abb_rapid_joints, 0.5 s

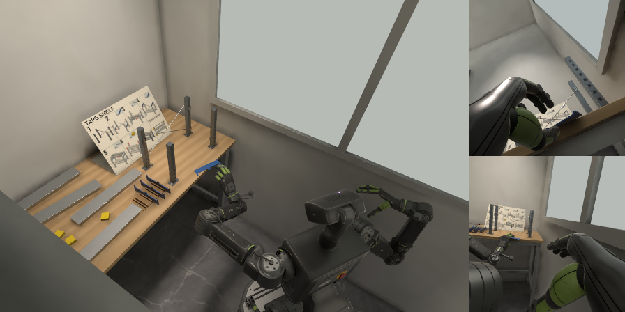R joints 155 139 -63 135 144 -95 26, 119 -319 910, 40 65 -64, 81 6 58, 96, tips 15 -12 123, 21 106 124, 4 106 125, -13 107 122, -28 104 102. L joints 86 26 -120 91 -38 -100 122, 642 145 785, 97 21 -6, -6 -1 -100, 30, tips 15 -25 124, 24 -70 125, 6 -69 126, -10 -40 66, -21 -39 60. Torso joints 124. Base. Camera -265 599 1863, 62 -37 -69, -44 -89 8
T_ROB_R: MoveAbsJ [155.4,139.2,-63.5,135.2,143.7,-94.9,26.4], vmax, fine, tool0;
T_ROB_R: g_MoveTo 96.0;
T_ROB_R: Set_thumb [14.9,-12.1,123.0];
T_ROB_R: Set_index [21.1,105.7,124.2];
T_ROB_R: Set_middle [4.0,106.3,125.3];
T_ROB_R: Set_ring [-12.5,106.7,121.6];
T_ROB_R: Set_little [-28.2,104.4,102.2];
T_ROB_L: MoveAbsJ [85.7,25.5,-120.3,91.2,-38.4,-100.0,121.9], vmax, fine, tool0;
T_ROB_L: g_MoveTo 29.9;
T_ROB_L: Set_thumb [14.9,-24.6,124.2];
T_ROB_L: Set_index [24.0,-69.7,124.9];
T_ROB_L: Set_middle [6.0,-69.3,125.8];
T_ROB_L: Set_ring [-10.0,-40.1,65.9];
T_ROB_L: Set_little [-21.4,-39.5,60.0];
Set_torso [123.5];
Set_base [0.0,0.0,0.0];

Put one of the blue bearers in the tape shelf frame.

T_ROB_R: MoveAbsJ [155.2,138.7,-63.3,135.1,143.7,-94.7,26.7], vmax, fine, tool0;
T_ROB_R: Set_thumb [14.9,-12.0,123.1];
T_ROB_R: Set_index [21.1,105.6,124.2];
T_ROB_L: MoveAbsJ [81.1,24.6,-115.7,81.9,-44.3,-95.6,124.1], vmax, fine, tool0;
T_ROB_L: g_MoveTo 30.1;
T_ROB_L: Set_thumb [14.7,-23.8,124.4];
T_ROB_L: Set_middle [6.0,-70.2,125.7];
T_ROB_L: Set_ring [-10.0,-40.1,65.7];
T_ROB_L: Set_little [-21.2,-39.5,60.1];
Set_torso [120.9];
Set_base [0.1,0.2,0.0];
